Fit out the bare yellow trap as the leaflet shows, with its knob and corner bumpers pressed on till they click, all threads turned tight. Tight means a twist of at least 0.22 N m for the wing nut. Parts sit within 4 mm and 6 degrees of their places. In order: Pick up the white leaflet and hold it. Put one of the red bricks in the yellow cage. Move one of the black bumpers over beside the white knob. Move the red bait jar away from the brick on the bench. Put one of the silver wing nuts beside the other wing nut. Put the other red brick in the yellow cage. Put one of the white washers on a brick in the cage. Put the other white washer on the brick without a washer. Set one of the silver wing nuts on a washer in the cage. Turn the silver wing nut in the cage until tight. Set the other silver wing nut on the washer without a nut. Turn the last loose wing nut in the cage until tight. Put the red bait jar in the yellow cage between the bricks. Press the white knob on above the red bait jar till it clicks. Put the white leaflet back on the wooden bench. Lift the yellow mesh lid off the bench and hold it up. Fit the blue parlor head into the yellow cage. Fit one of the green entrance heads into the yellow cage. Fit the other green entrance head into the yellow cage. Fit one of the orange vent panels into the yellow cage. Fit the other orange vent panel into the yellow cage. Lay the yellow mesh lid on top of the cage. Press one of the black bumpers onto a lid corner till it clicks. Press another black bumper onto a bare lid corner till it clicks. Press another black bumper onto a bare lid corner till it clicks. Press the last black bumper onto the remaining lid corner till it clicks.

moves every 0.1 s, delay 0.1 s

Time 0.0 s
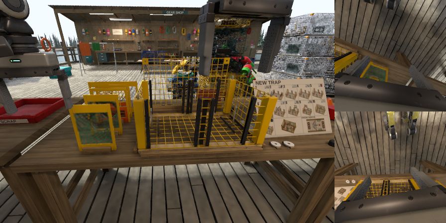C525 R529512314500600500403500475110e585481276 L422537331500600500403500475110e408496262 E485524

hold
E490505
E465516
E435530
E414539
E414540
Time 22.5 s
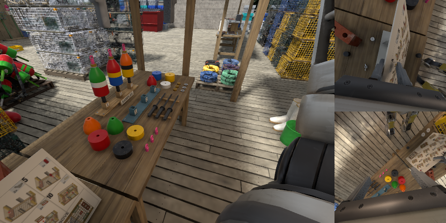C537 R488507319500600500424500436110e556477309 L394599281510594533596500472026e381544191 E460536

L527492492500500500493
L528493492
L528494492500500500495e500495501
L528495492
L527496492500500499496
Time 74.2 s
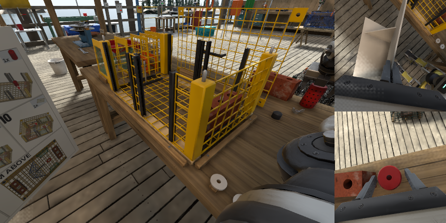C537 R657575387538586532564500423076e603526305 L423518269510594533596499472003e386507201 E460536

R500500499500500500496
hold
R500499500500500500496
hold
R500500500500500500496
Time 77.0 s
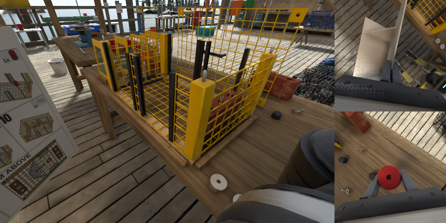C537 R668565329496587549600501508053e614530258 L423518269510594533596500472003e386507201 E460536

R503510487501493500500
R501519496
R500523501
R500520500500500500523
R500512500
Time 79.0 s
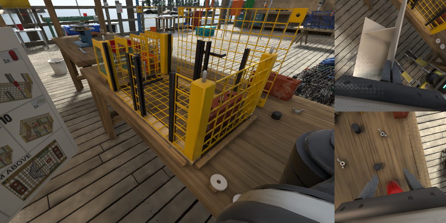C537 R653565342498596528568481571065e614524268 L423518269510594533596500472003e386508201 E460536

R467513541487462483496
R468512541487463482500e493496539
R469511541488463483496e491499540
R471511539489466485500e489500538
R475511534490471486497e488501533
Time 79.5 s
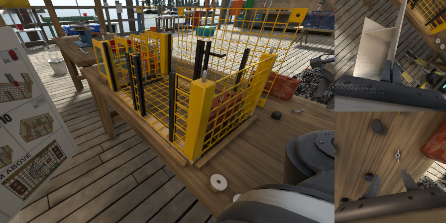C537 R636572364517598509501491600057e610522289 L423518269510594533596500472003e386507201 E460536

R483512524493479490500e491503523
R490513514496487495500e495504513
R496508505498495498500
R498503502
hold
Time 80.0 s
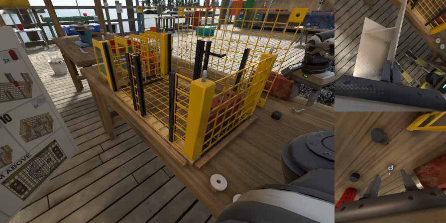C537 R631576371525597505479500598054e607523296 L423518269510594533596500472003e386507201 E460536

R501500500501500500500
hold
R500500499500500500500
hold
R500500500
hold
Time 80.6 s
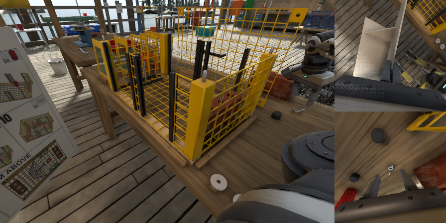C537 R631576371525597506479500598054e607523296 L423518269510594533596499472003e386507201 E460536

hold
R505510501500502500500
R509520502500503500500
R510525503500503500500
R508524502500502500500
R505522501
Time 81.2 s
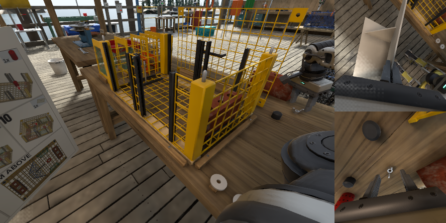C537 R635586372526597505483500598054e606525299 L423518269510594533596499472003e386507201 E460536

R504518501
R502511501
hold
R500500499
R500499499500500500494
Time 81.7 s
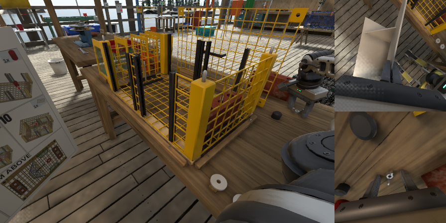C537 R635591372526597505483500598054e605526300 L423518269510594533596499472003e386507201 E460536

hold
R500500500500500500494
hold
R500500500500500500494
hold
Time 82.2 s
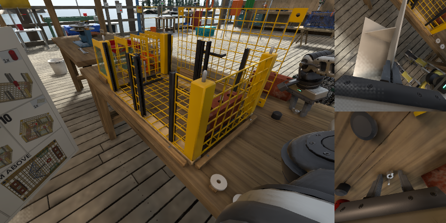C537 R635591372526597505483500598036e606526300 L423518269510594533596500472003e386507201 E460536

R500500500500500500494
hold
R500500500500500500494
hold
R500500500500500500494
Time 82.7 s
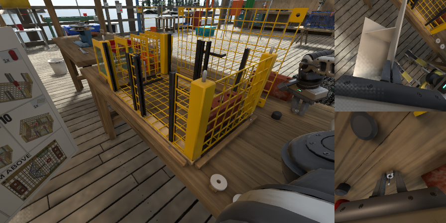C537 R635591372526597505483500598024e606526300 L423518269510594533596500472003e386507201 E460536

hold
R500500500500500500494
hold
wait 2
R500489500500500500494
R499477498
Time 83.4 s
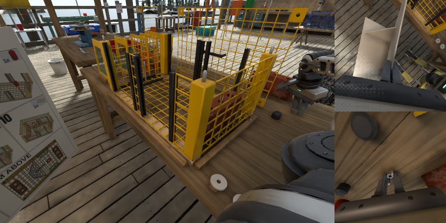C537 R635590372526597505483500598016e606526300 L423518269510594533596500472003e386507201 E460536

R490472490500496500500e507492482
R478475482500491500500e511488472
R467484472500487500500e513487462
R459493464500485501500
R455499461499483501500
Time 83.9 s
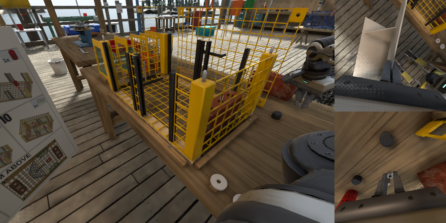C537 R625579363525596509468500595016e611519283 L423518269510594533596500472003e386507201 E460536

R454500460499483501500
R455502460499485501500e503493464
R457503459499487501500e502498466
R460505462499489501500e501498470
R465506467500491501500e499498477
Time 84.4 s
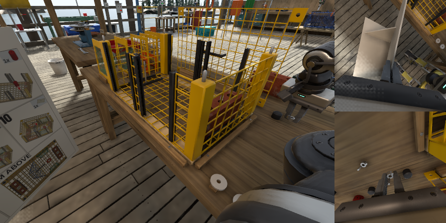C537 R601579341522596515443500582016e612515264 L423518269510594533596499472003e386507201 E460536

R474505475500493501500e499499482
R482505482500496501500
R491512490499498500500
R497520497
R499523500
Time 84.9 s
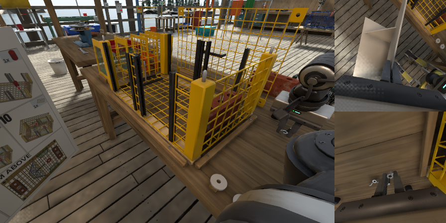C537 R591584331520596516436500577016e612515260 L423518269510594533596499472003e386507201 E460536

R500521500500500501519
R500512500
R500504501
hold
R500500500
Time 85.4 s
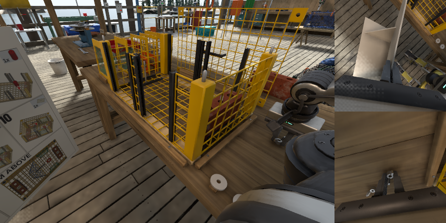C537 R591591331520597516436500577035e613516262 L423518269510594533596499472003e386507201 E460536

hold
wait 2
R499487499
R500474500501502500500e499499492
R508469510506511504500
R517470522512521509500
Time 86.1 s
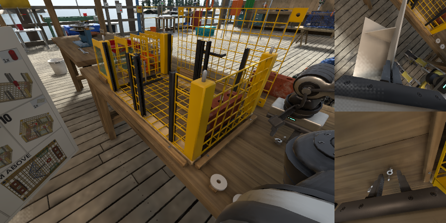C537 R591584332519597517438498579035e612516259 L423518269510594533596499472003e386507201 E460536

R525476532516530513500
R530483538519536516500e503515499
R532489541519538518500e504518504
R533491540518537520510e504519508
R533493540518536523500e504522508
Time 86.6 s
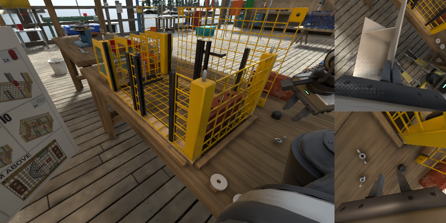C537 R606573350510592538499461592035e614523259 L423517269510594533596499472003e386507201 E460536

R534495540518536524540e503521512
R534497540517535526540e502520514
R535498539516534528534e502522519
R536499539515532530500
R535501538514530532500
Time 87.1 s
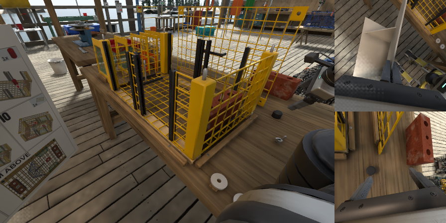C537 R624571372500578562573457554109e615535268 L424517269510594533596500472003e386507201 E460536

R533502535513528531500
R530502532511524528500
R523501525508518522500
R516501517506512515500
R508501508503506507500
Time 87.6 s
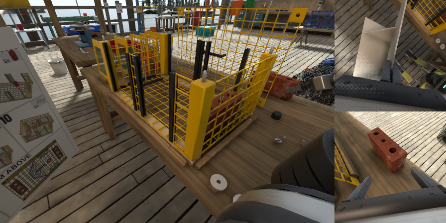C537 R639571387494564576599494513109e613542279 L423518269510594533596499472003e386508201 E460536

R502500503501502502500
hold
hold
hold
hold
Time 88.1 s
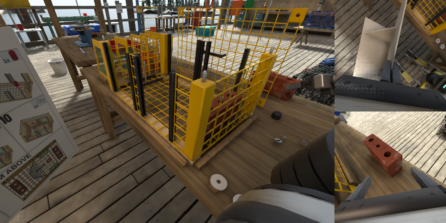C537 R641571389494562578600500507109e613542281 L423518269510594533596500472003e386507201 E460536

hold
R500509507e497506507
R499518515e495508517
R498524522e492508524
R498524525
R499517525
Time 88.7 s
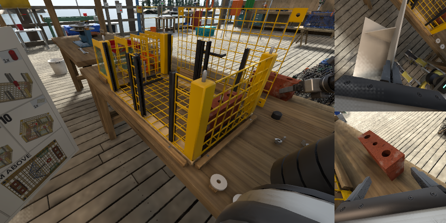C537 R640581398494562579600500507109e609546291 L423518269510594533596499472003e386507201 E460536

R499510524
R499506521
R498504518500501499495
R494502509
R490500499500500500480
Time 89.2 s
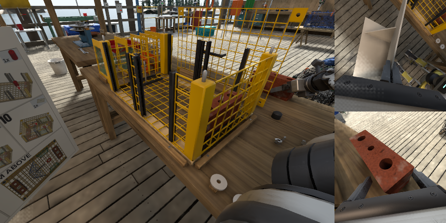C537 R639584408495562579600500506104e604545303 L423518269510594533596500472003e386507201 E460536

R491500490
R488498490501499500494
R487498490
R486498491500500500493
R485499492
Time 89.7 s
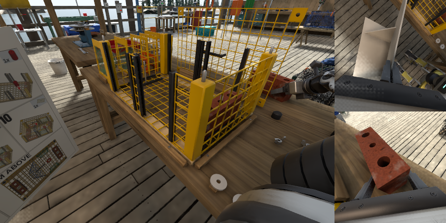C537 R634584402496561579600500506074e609545292 L423518269510594533596500472003e386507201 E460536

R484499494500499500492
R484499495
R484499497e503500491
R489499498
hold
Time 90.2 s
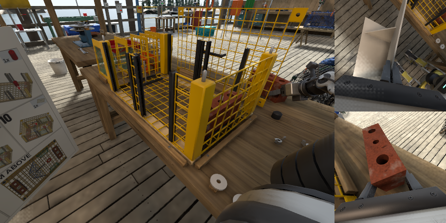C537 R628584400496561579600500506067e611545287 L423517269510594533596500472003e386507201 E460536

hold
R497499501500500500460
R497499501500500500460
R497499501500499500460
R500499501500500500490
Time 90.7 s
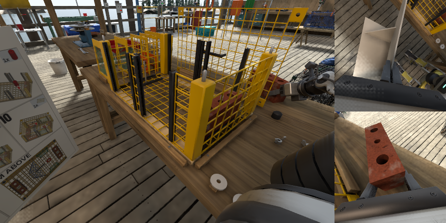C537 R627584400494561579600500508062e611545287 L423517269510594533596500472003e386507201 E460536

R501499501500501500490
R502499501500502500490
hold
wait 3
R503498492
R503497483
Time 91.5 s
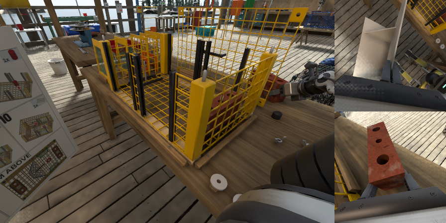C537 R627584400493562578600500509060e611545287 L423517269510594533596499472003e386507201 E460536

R506497474
R507497468501503499490
R507498466500503499490
R505497466500502500490e504501467
R504497466
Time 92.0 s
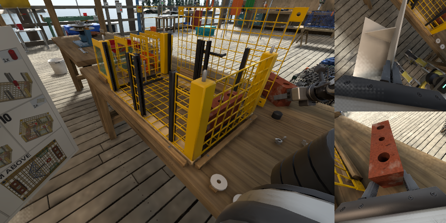C537 R628584388494562578600500507057e614544275 L423517269510594532596499472003e386507201 E460536

R504497466
R504497467
R504497468
R503498472
R502498477501500500526
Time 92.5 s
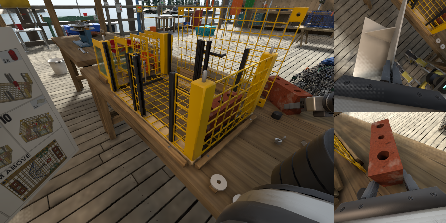C537 R629584372495562578600500507058e614545259 L423518269510594532596500472003e386507201 E460536

R502498486
hold
hold
hold
hold
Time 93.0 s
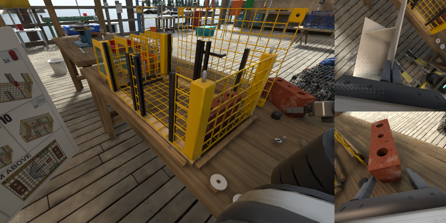C537 R630584366495561579600500507084e613546254 L423518269510594533596500472003e386507201 E460536

R500487495
R500472491e500491492
R501458488
R501453491498500500500
R500456511489500499500
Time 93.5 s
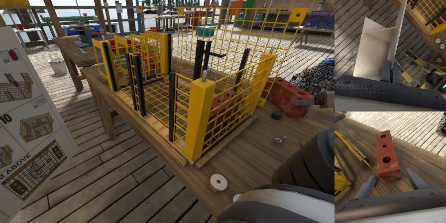C537 R630568362495562578600500506084e613539250 L423518269510594533596500472003e386507201 E460536

R497465534480500499495
R496477545476500499500
R496484544476500498500
R496489537480500498500
R497493528485500498500
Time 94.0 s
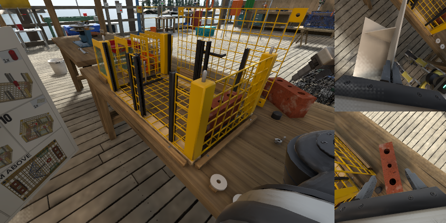C537 R628555380496586551600500507079e612521280 L423518269510594533596500472003e386507201 E460536

R499497515491501499500
R500500506
hold
hold
hold
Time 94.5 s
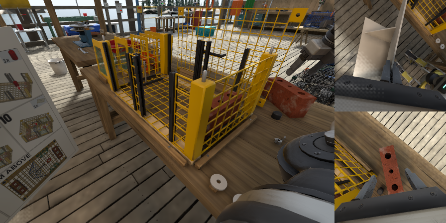C537 R628554386498591540600500506079e606519297 L423518269510594533596499472003e386507201 E460536

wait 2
R500509501
R500519502
R500527503
R500531503e503511501
R500528504
